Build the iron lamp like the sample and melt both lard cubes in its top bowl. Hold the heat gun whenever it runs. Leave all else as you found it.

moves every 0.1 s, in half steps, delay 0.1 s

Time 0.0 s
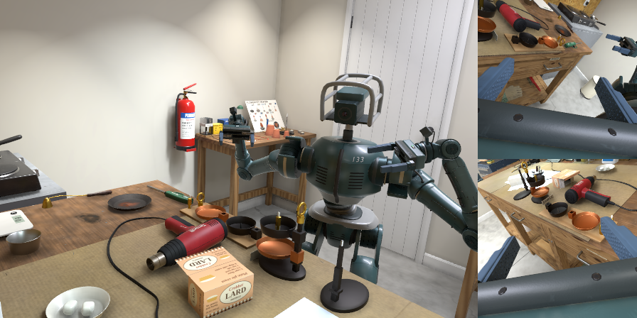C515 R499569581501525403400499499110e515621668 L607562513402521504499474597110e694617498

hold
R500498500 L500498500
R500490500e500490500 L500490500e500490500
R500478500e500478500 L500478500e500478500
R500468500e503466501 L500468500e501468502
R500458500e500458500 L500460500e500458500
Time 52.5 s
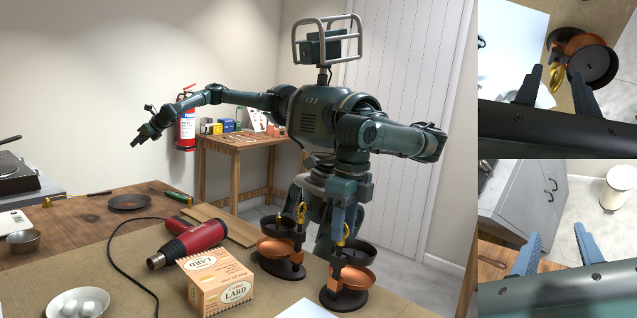C515 R393580610430566528536499593045e472528656 L555579413500600500552500585040e613537458

L500500500499378498500e502496499
L500500500498378501500
L502500499498378501500
L500500500500380500500
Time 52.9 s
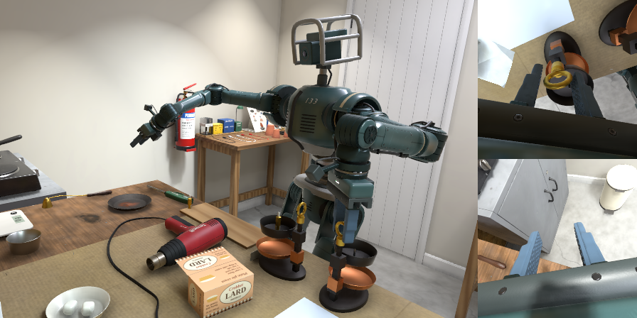C515 R393580610430566528536499593045e472528656 L555579413500600500465500594040e614537458

L500500500499380498500
L498500501499378498500
L500500500500380500500
L500500500500388500460
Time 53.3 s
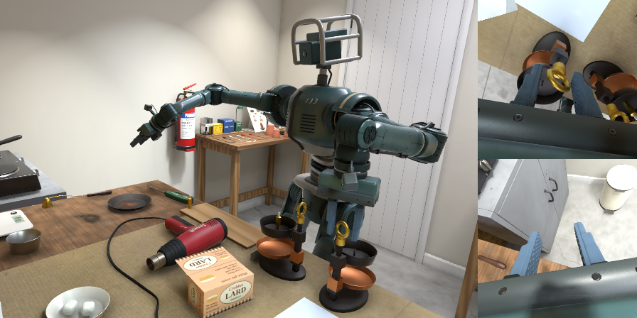C515 R393580610430566528536499593045e472528656 L555579413500600500405500532040e613538458

L500500500500430500500
L500500500500480500500
L500500500500544500500
L503500501500594500500
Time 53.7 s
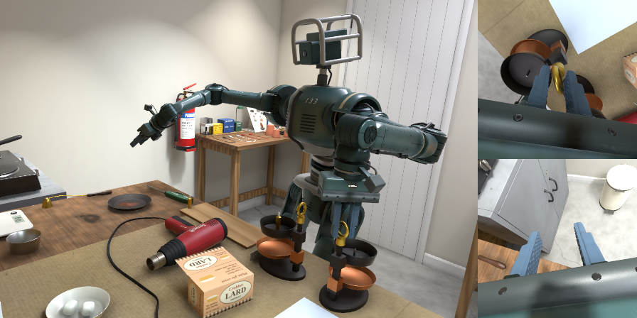C515 R393580610430566528536499593045e472528656 L554579413499600500401499515013e613538458

L504502500500618500500e503494498
L503502498500622500500
L502502499500622500500
L503502501500622500500
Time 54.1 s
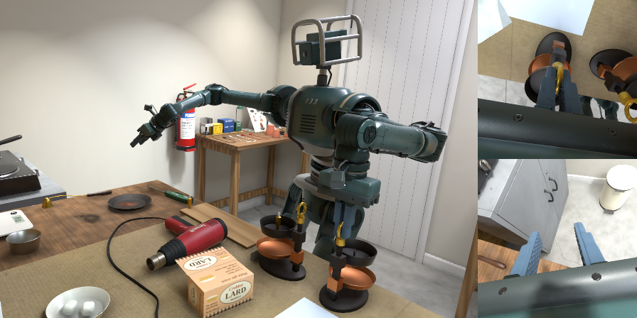C515 R393580610430566528536499593045e472529656 L554579413500600500448500586007e613537458

L503502501500622500500
L503502501502622499500
L503502501502622499500
L503502501502622499500
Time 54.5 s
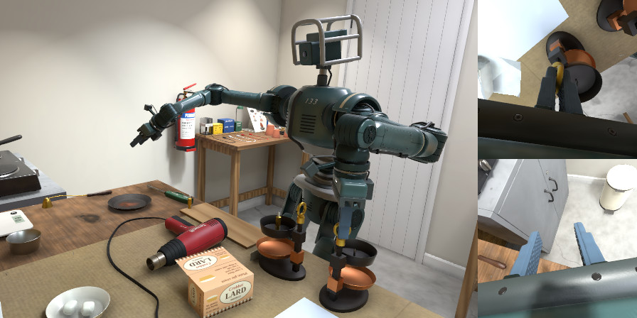C515 R393580610430566528536499593045e472529656 L554579413500600500535500594007e613537458

L501502502502620499500
L502502503502612499533
L502502503502572499500
L504502502502528499500
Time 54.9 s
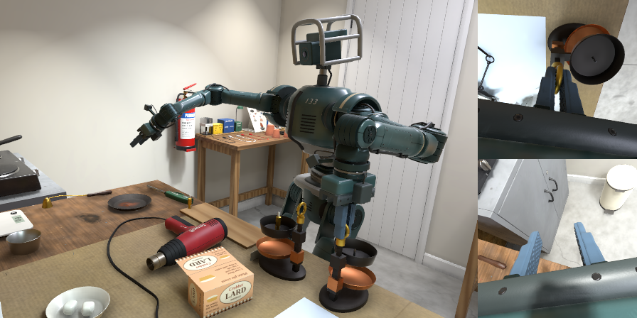C515 R393580610430566528536499593045e472529656 L555579413500600500589500545017e613537458

hold
hold
hold
L500498500500490500500
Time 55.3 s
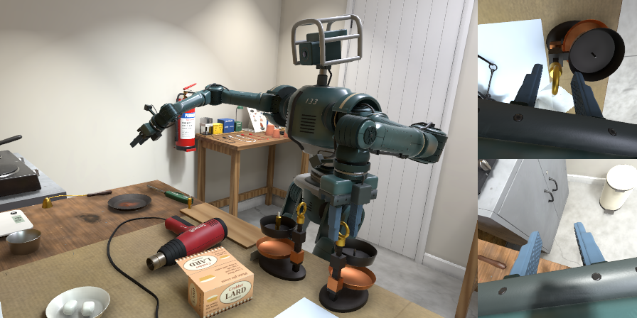C515 R393580610430566528536499593045e472529656 L555579413500600500590500543040e613537458

L498498501500450500500e502494499
L498500501500406500500
L500500500500384500500
L500502500500380500500
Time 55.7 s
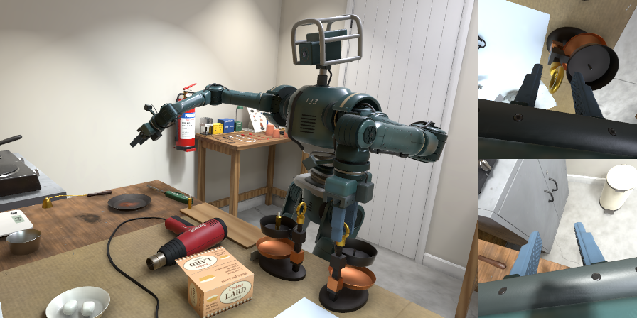C515 R393580610430566528536499593045e472529656 L555579413500600500552500586040e613537458

L500500500497380499500
L500500500497380499500
L500500500500380500500
L502500499500380500500
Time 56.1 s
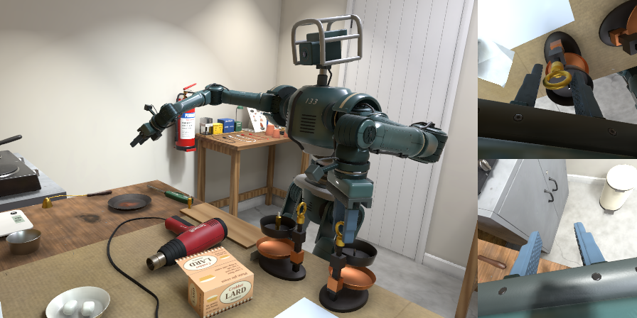C515 R393580610430566528536499593045e472529656 L555579413500600500466500594040e613537458

L500500500500380500500
L500500500500380500500e504494500
L500500500499380498500
L500498500499388498460
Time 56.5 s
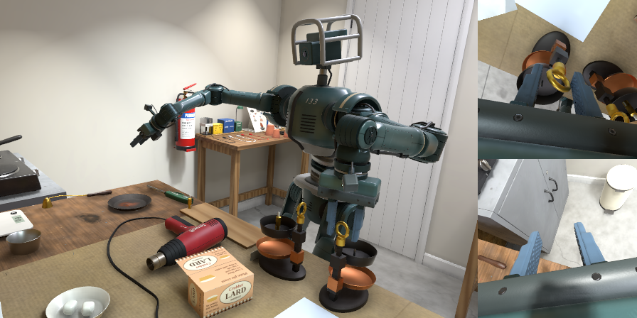C515 R393580610430566528536499593045e472528656 L555579413500600500405500532040e613537458

L498500501500430500500
L500500500500472500500
hold
hold
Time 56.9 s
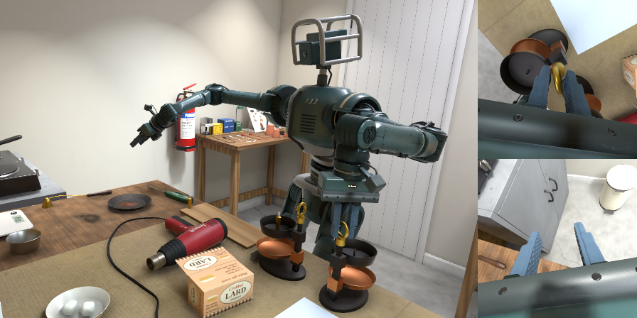C515 R393580610430566528536499593045e472528656 L554579413500600500400500500011e613537458

hold
hold
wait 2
L504502500500550500500
L504502500500600500500
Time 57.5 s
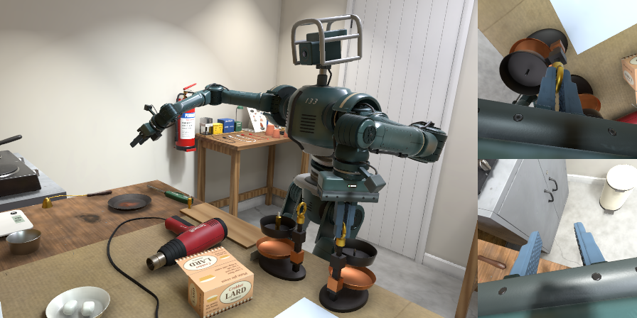C515 R393580610430566528536499593045e472528656 L554579413500600500400500504007e613537458

L503502498500620500500
L503502498500622500500
L503502498500624500500
L503502501500624500500
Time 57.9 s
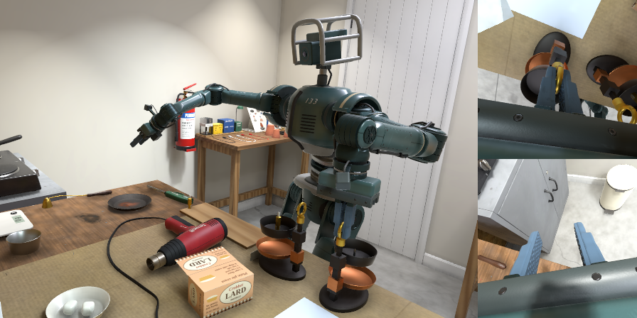C515 R393580610430566528536499593045e472528656 L554579413500600500439500579007e613537458

L503502501500620500500
L503502501502620499500
L503502501502622499500
L501502502502622499500e502494499
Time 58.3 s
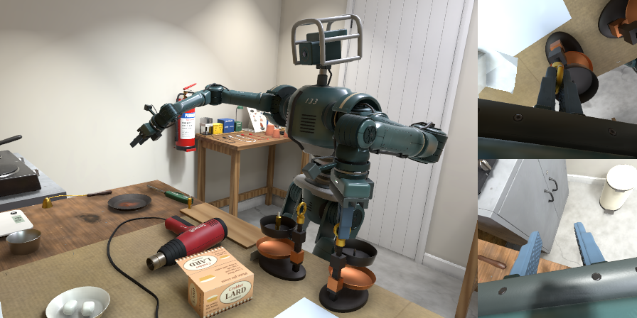C515 R393580610430566528536499593045e472528656 L554579413500600500524500597007e613537458

L501502502502622499500
L502502503502614499533
L502502503502572499500
L502502503502526499500
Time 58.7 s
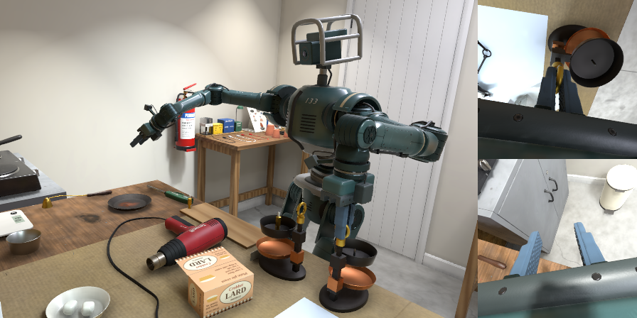C515 R393580610430566528536499593045e472528656 L554579413500600499588500548010e614537458

hold
hold
L500500500
L500498500500492500500
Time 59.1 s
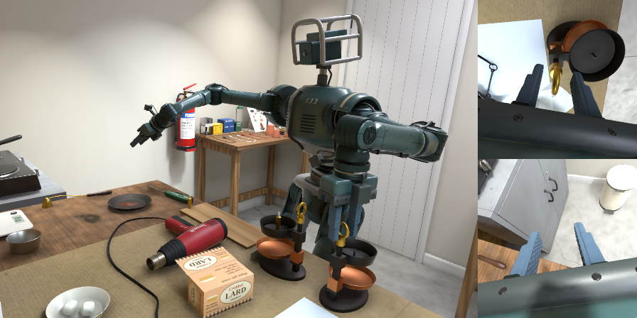C515 R393580610430566528536499593045e472528656 L555579413500600500590500543040e613537458

L500500500500450500500
L500500500500406500500
L500500500500384500500
L500500500500380500500
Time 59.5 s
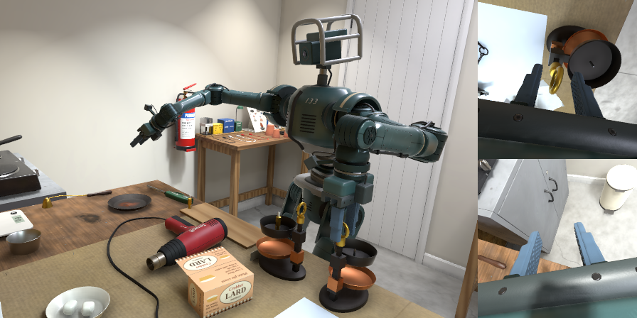C515 R393580610430566528536499593045e472528656 L555579413500600500561500579040e613537458

L500500500499380498500
L500500500499378498500
L500500500498380501500
L500500500498380501500e504496500
